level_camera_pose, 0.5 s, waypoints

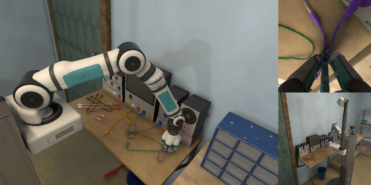R 227 834 681, 0 100 0, 48 0 -88, 0, tips 0 -5 149, 13 -3 151, 7 6 151, -3 6 150, -9 -2 151. Base. Camera 853, 4 55 83, 100 -7 0
R557708420500600500548500412000t500500500i500500500m500500500r500500500l500500500 B500500500

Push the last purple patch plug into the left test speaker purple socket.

R546702410500600500552500414019t500518489i473507484m483480484r514478485l527508483
